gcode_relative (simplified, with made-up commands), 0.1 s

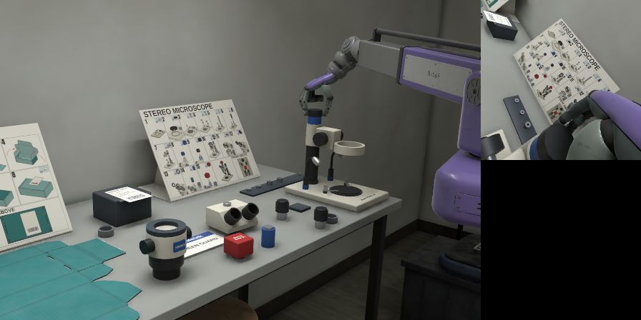R 660 -431 263, 0 0 -100, 95 31 0, 43, tips 15 18 122, 24 76 123, 6 75 123, -9 31 79, -18 32 70. Base. Camera -48 1162 530, 51 -82 -24, -85 -53 3

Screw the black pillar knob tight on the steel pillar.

G91 G1 X-1.0 Y0.2 Z0.1 A-0.3 B0.2 C-12.8 S40.9
M100 (thumb) 0.0 1.5 0.0
M100 (middle) 0.0 3.7 0.1
